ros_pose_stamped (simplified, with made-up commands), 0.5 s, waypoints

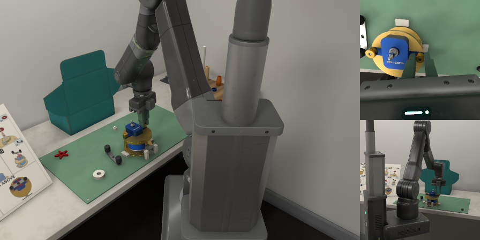R 414 223 89, 0 0 -100, 86 -51 0, 16. Base. Camera -548 95 703, 85 -1 -53, 0 -100 2
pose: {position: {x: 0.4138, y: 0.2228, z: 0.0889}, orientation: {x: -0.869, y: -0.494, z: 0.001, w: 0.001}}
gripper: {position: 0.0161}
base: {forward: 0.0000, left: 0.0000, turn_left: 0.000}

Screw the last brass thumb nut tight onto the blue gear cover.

pose: {position: {x: 0.4135, y: 0.2233, z: 0.0883}, orientation: {x: -0.896, y: -0.444, z: 0.000, w: -0.001}}
gripper: {position: 0.0311}
